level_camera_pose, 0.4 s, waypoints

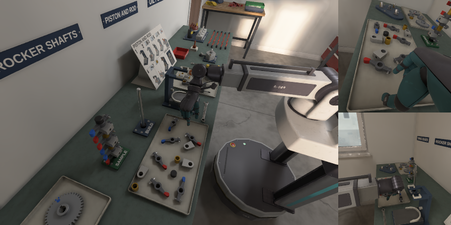R 136 562 495, 25 93 -26, -71 0 -71, 27, tips 15 16 122, 15 79 123, 6 36 87, -9 31 78, -18 32 70. Base. Camera 624, 3 72 69, 100 -4 0
R534641374525593474429500429027t500500500i500500500m500500500r500500500l500500500 B500500500

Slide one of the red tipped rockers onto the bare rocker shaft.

R536639360520593471418500443027m500499500r500500499l500501500
